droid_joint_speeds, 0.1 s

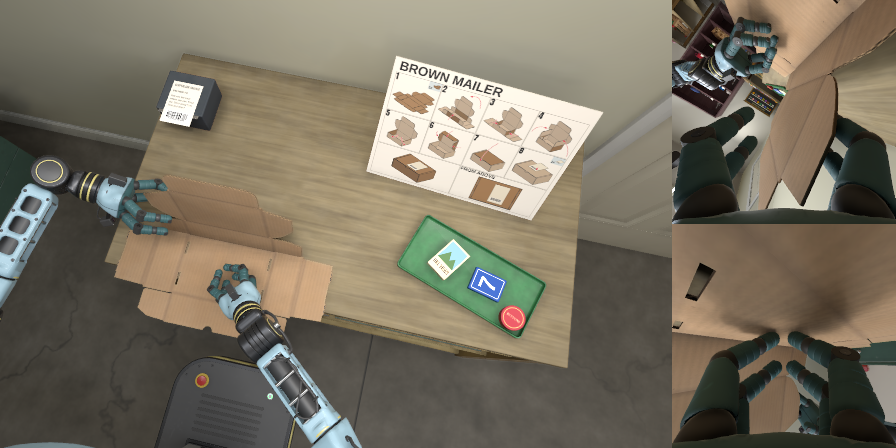R joints 11 38 -54 106 26 -28 -83, 444 -32 849, 53 60 -60, -75 66 1, 8, tips 18 -12 130, 19 12 129, -19 10 130, -19 -10 130. L joints 35 22 -22 62 98 -84 -142, 535 93 971, -3 -93 -36, 82 19 -54, 63, tips 19 41 131, 19 -39 131, -19 -39 131, -19 39 131. Torso joints 784. Base. Camera 342 -309 1840, 27 6 -96, 21 -98 0

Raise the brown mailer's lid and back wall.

[0.00, 0.00, 0.00, 0.00, 0.00, 0.00, 0.00, 1.00, -0.006, 0.010, 0.000, 0.000, -0.022, -0.012, 0.000, -0.015, -0.010, 0.000, 0.015, -0.010, -0.75, 0.35, 0.14, 1.22, -0.21, 0.46, 0.03, 0.38, -0.003, 0.048, 0.000, 0.000, -0.046, 0.000, 0.000, -0.036, 0.000, 0.000, 0.037, 0.000, 0.000, 0.000, 0.000, 0.00]
